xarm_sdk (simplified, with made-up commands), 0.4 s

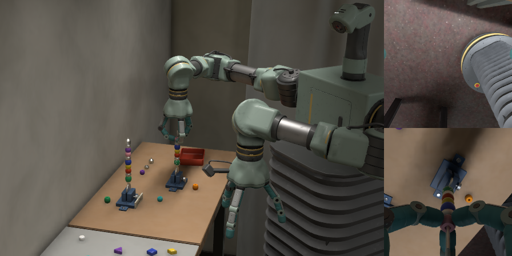R 339 -430 155, 0 0 -100, -71 70 0, 11, tips 0 -14 132, 12 6 132, -12 7 132. L 495 170 202, 0 0 -100, 0 -100 0, 142, tips 0 82 147, 71 -41 147, -71 -41 147. Base. Camera 1225 1135 844, -49 -81 -34, -86 51 2
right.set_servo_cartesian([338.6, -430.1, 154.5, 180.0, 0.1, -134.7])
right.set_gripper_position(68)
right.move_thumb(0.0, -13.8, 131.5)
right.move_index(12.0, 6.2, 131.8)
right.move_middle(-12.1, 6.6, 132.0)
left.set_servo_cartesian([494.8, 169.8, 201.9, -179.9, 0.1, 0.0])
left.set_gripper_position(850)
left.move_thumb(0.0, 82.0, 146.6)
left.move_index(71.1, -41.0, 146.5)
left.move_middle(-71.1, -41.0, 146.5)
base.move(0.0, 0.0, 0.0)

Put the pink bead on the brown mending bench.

right.set_servo_cartesian([339.1, -430.2, 175.3, 180.0, 0.1, -134.7])
right.set_gripper_position(0)
right.move_thumb(0.0, -2.8, 124.5)
right.move_index(-3.8, -2.2, 118.7)
right.move_middle(4.9, -2.3, 119.0)
left.set_servo_cartesian([494.8, 169.9, 201.9, -180.0, 0.1, 0.0])
base.move(0.1, 0.2, 0.0)
